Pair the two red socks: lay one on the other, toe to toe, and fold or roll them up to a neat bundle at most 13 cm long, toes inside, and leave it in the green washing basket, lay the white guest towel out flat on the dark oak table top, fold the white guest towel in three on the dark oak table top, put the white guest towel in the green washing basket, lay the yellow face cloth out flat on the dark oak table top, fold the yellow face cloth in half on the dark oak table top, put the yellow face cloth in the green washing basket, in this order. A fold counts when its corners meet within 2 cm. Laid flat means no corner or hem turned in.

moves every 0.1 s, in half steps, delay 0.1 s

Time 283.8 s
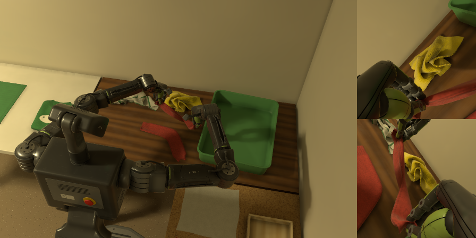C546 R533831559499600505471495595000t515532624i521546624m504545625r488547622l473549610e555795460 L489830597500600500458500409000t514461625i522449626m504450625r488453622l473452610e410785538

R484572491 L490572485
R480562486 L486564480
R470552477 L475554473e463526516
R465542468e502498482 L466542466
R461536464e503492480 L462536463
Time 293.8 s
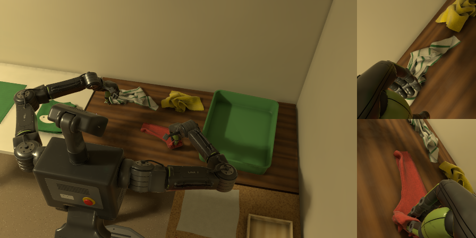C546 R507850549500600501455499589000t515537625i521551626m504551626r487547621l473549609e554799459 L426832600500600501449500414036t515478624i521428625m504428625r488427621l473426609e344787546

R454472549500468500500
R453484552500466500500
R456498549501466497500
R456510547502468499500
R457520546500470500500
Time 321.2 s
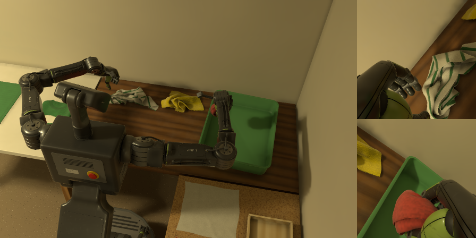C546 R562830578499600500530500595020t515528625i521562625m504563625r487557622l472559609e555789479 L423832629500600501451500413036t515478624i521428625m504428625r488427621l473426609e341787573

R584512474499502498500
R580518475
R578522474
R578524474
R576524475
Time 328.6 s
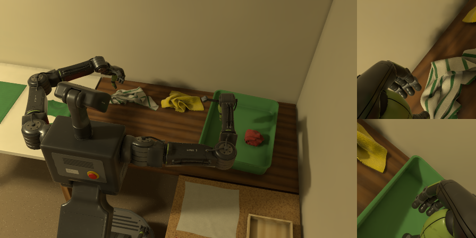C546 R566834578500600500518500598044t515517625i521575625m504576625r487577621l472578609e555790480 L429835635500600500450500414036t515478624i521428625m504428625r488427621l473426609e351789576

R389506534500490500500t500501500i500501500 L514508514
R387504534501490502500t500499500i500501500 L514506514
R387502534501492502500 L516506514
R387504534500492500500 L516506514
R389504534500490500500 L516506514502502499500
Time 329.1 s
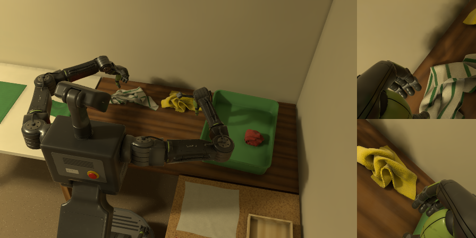C546 R533836589500600500509500600042t515518624i521575625m504575625r487576621l472578609e553794492 L434838640500600500448500414036t515478624i521428625m504428625r488427621l473426609e357790577

R389504534500490500500e477516572 L515508512
R387504534502490499500e470514577 L515508512
R387504534502490499500e463518579 L514506514500502500500
R386506532500490500500e455518582 L514506514
R389506534500490500500e450518580 L516508514
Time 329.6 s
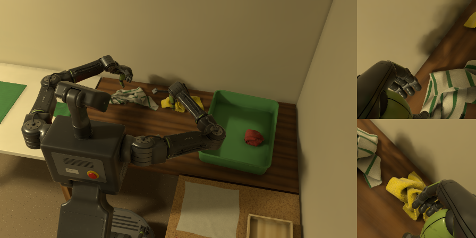C546 R503838600500600500500500600042t515518624i521575625m504575625r487576621l472578609e546799512 L439841644500600500447500415036t515478624i521428625m504428625r488427621l473426609e364792577

R387504534501490502500e445514577 L516506514
R394504532501492502500 L515506512
R434500517502496499500 L509504507
R476498504
hold
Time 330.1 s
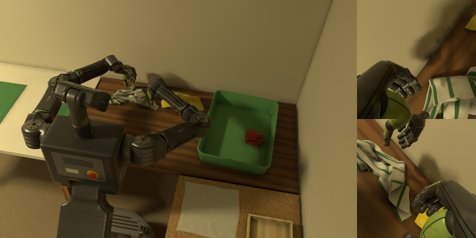C546 R477840608500600500492500600042t515518624i521575625m504575625r487576621l472578609e533803531 L443844648500600500447500415036t515478624i521428625m504428625r488427621l473426609e372793577

hold
hold
L497498499499502498500
L504506501503506497500
L515524505511516496500
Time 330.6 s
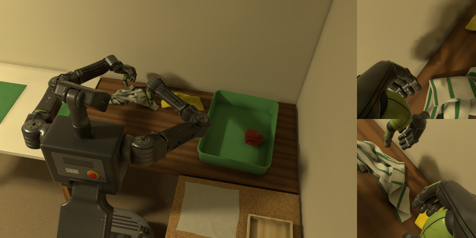C546 R477840608500600500492500600042t515518624i521575625m504575625r487576621l472578609e533803531 L443843648500600500446500416036t515478624i521428625m504428625r488427621l473426609e372793577

L523540511519522493500
L526544512521524493500
L525540510519522493500
L520536508515520495500
L515532505511516494500
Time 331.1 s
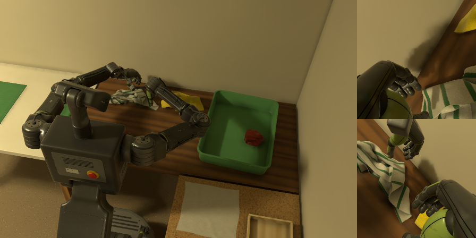C546 R477840609500600500492500600042t515518624i521575625m504575625r487576621l472578609e533803531 L449852651506599512434513426036t515478624i521427625m504428625r488427621l473426609e374801576

L508526504507510495500
L504524501506504498500
L499518498
L499512496
L499504496
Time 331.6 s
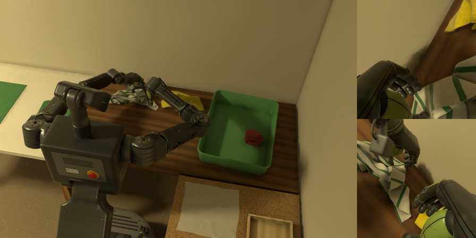C546 R477840608500600500492500600042t515518624i521575625m504575625r487576621l472578609e533803531 L452861653510598519427521435036t515478624i521427625m504428625r488427621l473426609e378807574

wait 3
Lt500501501
L497498499t500496500i500505500m500505500r500505500l500505500
L497494499t500495500
Lt500495500m500505500l500505500
L499492498t500496500i500505500m500505500r500505500l500505500
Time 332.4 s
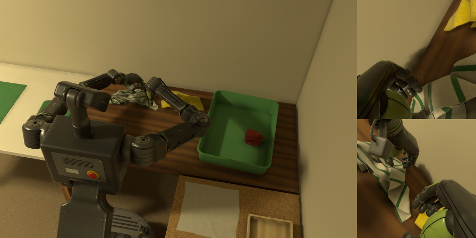C546 R477840608500600500492500600042t515518624i521575625m504575625r487576621l472578609e533803531 L452861653510598519427520435028t515475624i521432625m504432625r488431621l473430609e378807574

Lt500496500m500505500l500505500
Lt500496500i500505500m500505500r500505500l500505500
L497498497t500496500i500505500m500505500r500505500l500505500
L497498497t500496500i500505500m500505500l500505500
Lt500496500i500505500m500505500r500505500l500505500
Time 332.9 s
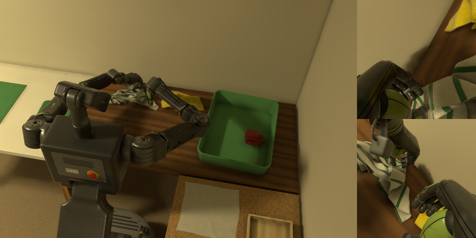C546 R477840608500600500492500600042t515518624i521575625m504575625r487576621l472578609e533803531 L452861653510598519427521435015t515469624i521439625m504439625r488438621l472437609e378807574

Lt500496500i500505500m500505500r500505500l500505500
Lt500496500i500505500m500505500r500505500l500505500
Lt500495500i500505500m500505500r500505500l500505500
Lt500495500i500506500m500505500r500505500l500505500
Lt500495500i500506500m500505500r500505500l500505500
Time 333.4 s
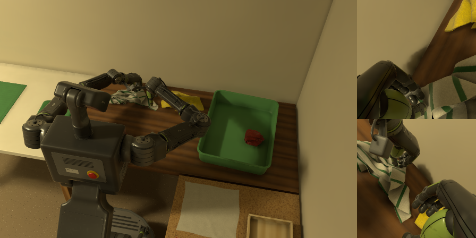C546 R477840608500600500492500600042t515518624i521575625m504575625r487576621l472578609e533803531 L452861653510598519427521435001t515463624i521446626m504447625r488445622l472445609e378807574

Lt500495500i500506499m500506500r500505500l501505500
Lt500495500i500505498r500505500
Lt500493500
Lt500493499l500501500
Lt501494498m501502499
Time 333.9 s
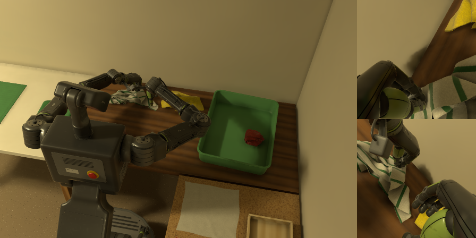C546 R477840608500600500492500600042t515518624i521575625m504575625r487576621l472578609e533803531 L452861653510598519427521435000t515460626i521450625m503453626r488452622l473451609e378807574

L499496496t501489496i499508497m501503498
hold
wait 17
L497496497
hold
hold
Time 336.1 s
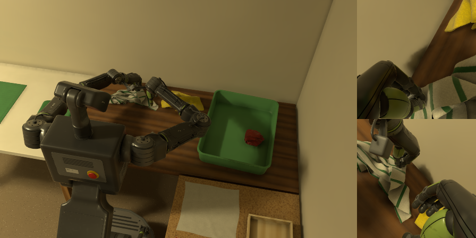C546 R477840608500600500492500600042t515518624i521575625m504575625r487576621l472578609e533803531 L452861653510598519427521435000t515458625i521449626m504452626r488453622l472451609e377807574

hold
hold
hold
hold
L499498496
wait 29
L499494496498500501500i499507498
L499494496496500501500t501497499i500501500m500496500r499494501l499494501
L499492498494500502500t500511500i500489501m500488501r499486501l498484501
L499494498494498502500t500520500i501480500m499480500r499477500l499477500
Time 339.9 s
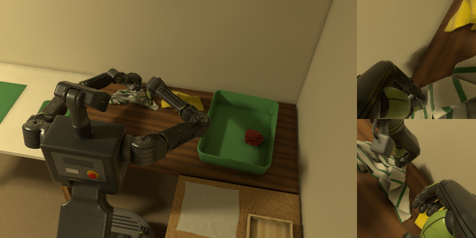C546 R477840608500600500492500600042t515518624i521575625m504575625r487576621l472578609e533803531 L452860653510598518427519434000t515458625i521448626m504452626r488452622l472450610e378806574

L499494496496498501500t500520499m500484499r501484500l500484500
L497494497496498501500i500487499m500486499r501491499l501492499
L499492498496498501500i499495499r501495499l501495499
L501492497497500503500l501496499
L499492498497500503500r500497500
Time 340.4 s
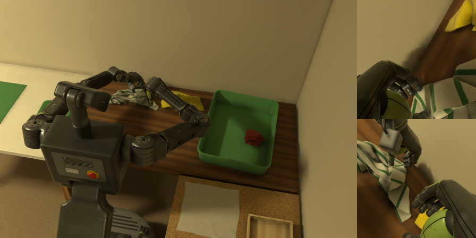C546 R477840608500600500492500600042t515518624i521575625m504575625r487576621l472578609e533803531 L453859653508599514428515432035t515478624i521428626m504429625r488430622l472429610e381805574

L499492496496498501500
L499494496494498502500
L499494496
L499496496496500501500
L497498497496498501500
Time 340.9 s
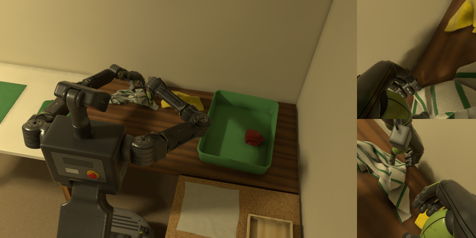C546 R477840608500600500492500600042t515518624i521575625m504575625r487576621l472578609e533803531 L453858652505599510428511432036t515479624i521428625m504427625r488427622l472425609e385803574

L499504498
L497510499
L497514497
L497514497500500500500
L498510494
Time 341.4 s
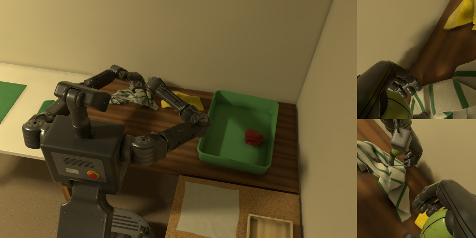C546 R477840608500600500492500600042t515518624i521575625m504575625r487576621l472578609e533803531 L453861653505600508428509431036t515479624i521428625m504427625r488427622l472425609e388804573

hold
hold
hold
Lt501495500i500504500m500505500r500505500l500505500
L497498499
L497498499500500500500i500504500m500505500r500505500l500505500
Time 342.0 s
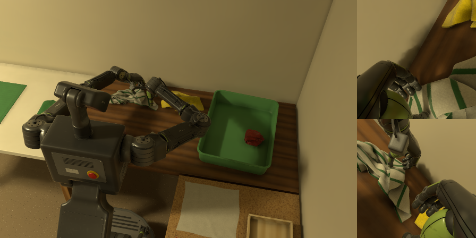C546 R477840608500600500492500600042t515518624i521575625m504575625r487576621l472578609e533803531 L453862652504600508428509431035t515478624i521428625m504428625r488428622l472426609e388804572

Lt500497500i500504500m500505500r500505500l500505500
Lt500497500i500504500m500505500r500505500l500505500
Li500504500m500505500r500505500l500505500
Lt500496500i500505500m500505500r500505500l500505500
Li500505500m500505500r500505500l500505500
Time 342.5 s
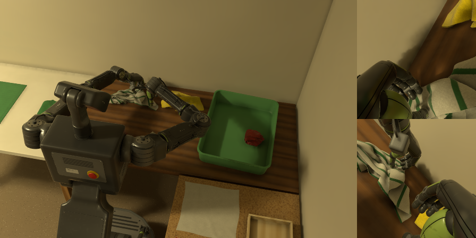C546 R477840608500600500492500600042t515518624i521575625m504575625r487576621l472578609e533803531 L453862653504600508428508431022t515473624i521435625m504437625r488437622l472435609e389804572

Lt500496500i500505500m500505500r500505500l501505500
Lt500496500i500505500m500505500r500505500l501505500
Lt500496500i500505500m500505500r500505500l500505500
Lt500496500i500505500m500505500r500505500l500505500
Lt500496500i500506500m500506500r500505500l500505500
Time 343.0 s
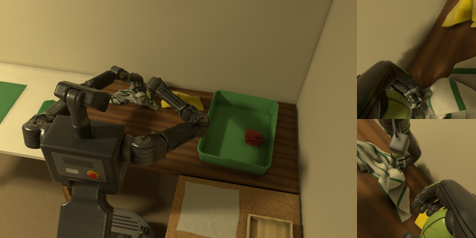C546 R477840608500600500492500600042t515518624i521575625m504575625r487576621l472578609e533803531 L453862653504600508428508431009t515468624i521442626m504445626r488445622l473443609e389804572

Lt500495500i500506500m500506500r500505500l500505500
Lt500495500i500506499m500506499r500505500l500505500
Lt500495500i500507498m500504499r500504500
Lt500493499
Lt500492499
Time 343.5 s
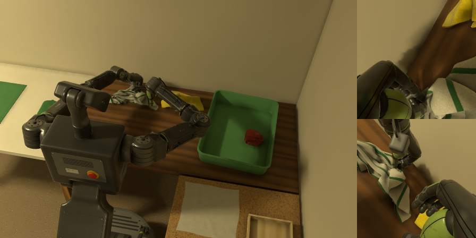C546 R477840608500600500492500600042t515518624i521575625m504575625r487576621l472578609e533803531 L453862653504600508428508431000t515464625i521449625m503451626r488452622l472450609e389804572

Lt500493498i499503499m501503499
Lt501489496i499505498m501504498
Li499506498
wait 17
L496496495
hold
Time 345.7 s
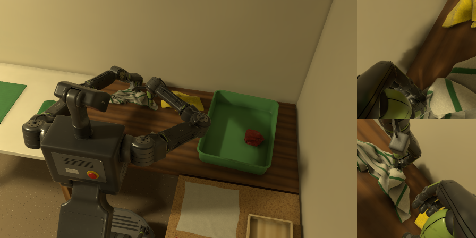C546 R477840608500600500492500600042t515518624i521575625m504575625r487576621l472578609e533803531 L453862653504600508428508431000t515463625i521450626m504452626r488453622l472451609e389804572

L497498497
hold
hold
L492472490
L485450482498500501500e442476517
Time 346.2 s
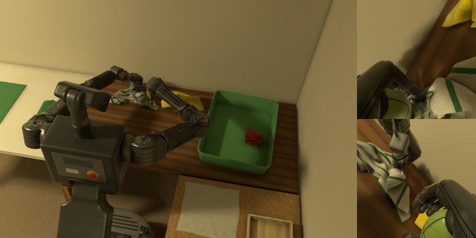C546 R477840608500600500492500600042t515518624i521575625m504575625r487576621l472578609e533803531 L453862652504600507428508431000t515463625i521450626m504452625r488453622l472451609e389804572

L476440475496496501500
L471444466496490501500
L464448458494482502500
L456452450492474503500
R497500497 L452458445492472503500
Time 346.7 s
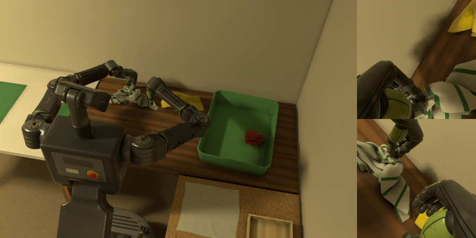C546 R477840608500600500492500600042t515518624i521575625m504575625r487576621l472578609e533803531 L445847644502600505436505424000t515463625i521450626m504453625r488453622l472451609e370797577

R492502496 L449468442494472502500
R488506496 L447480442494472502500e440482494
R483510495 L447492442494476502500e446486492
R478514493 L449504442496480501500e445496488
R476518492 L449514442498484501500e448504487
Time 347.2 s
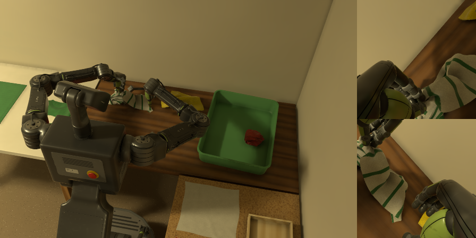C546 R474842608500600500492500600042t515518624i521575625m504575625r487576621l472578609e532803531 L432842629500600501456501410000t515463625i521450626m504453625r488453622l472451609e352791576

R473518491500502500500 L449522442498486501500
R473518491 L449524442498486501500
R473520491 L451524441498484501500
R476518492 L455520446500486500500
R485510495 L471512466500492500500t501490497
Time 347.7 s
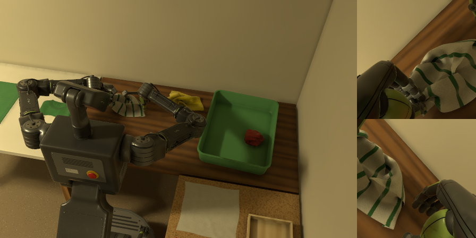C546 R467848606501600500493500600042t515518624i521575625m504575625r487576621l472578609e529807533 L418848613500600501470501405000t515463625i521450626m504453625r488453622l472451609e337794571

hold
R499498498
hold
L501498497498500501500
hold
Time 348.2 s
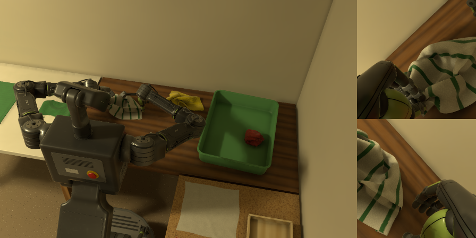C546 R466848606501600500493500600042t515518624i521575625m504575625r487576621l472578609e528808534 L416849611500600500472501404000t515463625i521450626m504453625r488453622l472451609e334795569

R492510501t500503500i500499500m500499500r500499500l500499500
R478532504500494500500t501507499i500496499m500498499
R468546505500490500500t500502500i500499500m500499500
R468546505500492500500t500499500
R476538504501494502500
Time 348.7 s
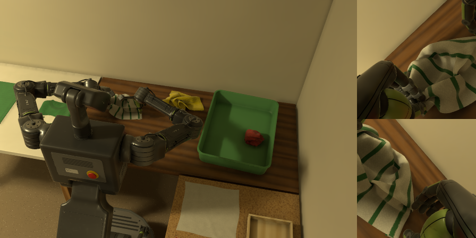C546 R461856607501600500489500599037t515522624i521573625m504574625r487575621l472577609e525811535 L416849611500600500472500404000t515463625i521450626m504453625r488453622l472451609e334795570

R484534502501494502500 L499498498
R491526499
R497522497
R499514498e498502501
R499506498
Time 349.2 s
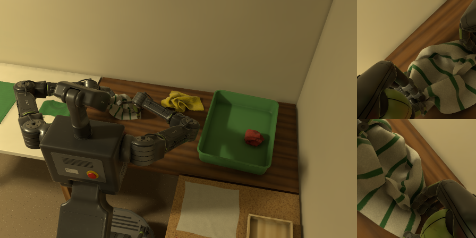C546 R458864608500600500486500599039t515520624i521574625m504574625r487575621l472577609e522816535 L416849611500600500472500404000t515463625i521450626m504453625r488453622l472451609e334795570

hold
Ri500501500m500501500
hold
Rt500504500i500496500m500495500r500495500l500495500
Rm500496500
Rm500495500r500495500l500495500
R501504497t500504500i500496500m500495500r500495500l500495500
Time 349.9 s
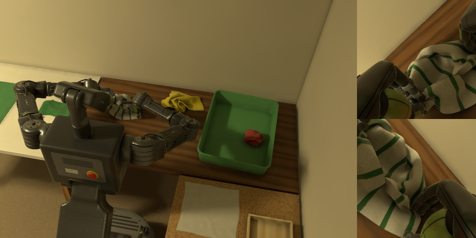C546 R458864608500600500486500599035t515521624i521571625m504571625r487572621l472573609e522815536 L416849611500600500472500404000t515463625i521450626m504453625r488453622l472451609e334795570

Ri500496500r500495500l500495500
Rt500504500i500496500m500495500r500495500l500495500
Rt500504500i500496500m500495500r500495500l500495500
Rt500504500i500496500m500495500r500495500l500495500
Rt500504500i500496500m500495500r500495500l500495500
